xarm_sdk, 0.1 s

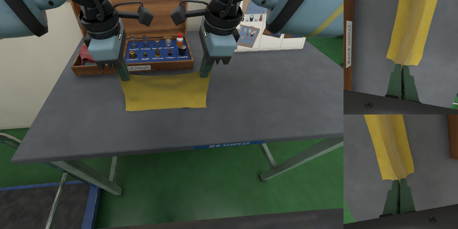R 557 -117 105, 13 5 -99, 99 0 13, 2. L 560 99 104, 13 -5 -99, -99 1 -13, 2. Base. Head -4 53. Camera 231 -5 352, 60 -4 -80, -7 -100 0
right.set_servo_cartesian([557.0, -116.9, 105.1, 172.4, -2.7, 90.5])
right.set_gripper_position(15)
left.set_servo_cartesian([559.5, 99.3, 104.0, -172.8, -3.0, -91.2])
left.set_gripper_position(15)
base.move(0.0, 0.0, 0.0)
head.move(-4.0, 53.1)

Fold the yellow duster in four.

right.set_servo_cartesian([573.7, -117.0, 115.8, 169.9, -2.8, 90.5])
right.set_gripper_position(0)
left.set_servo_cartesian([575.7, 98.5, 114.3, -170.3, -2.9, -91.3])
left.set_gripper_position(0)
base.move(-0.2, 0.0, 0.0)
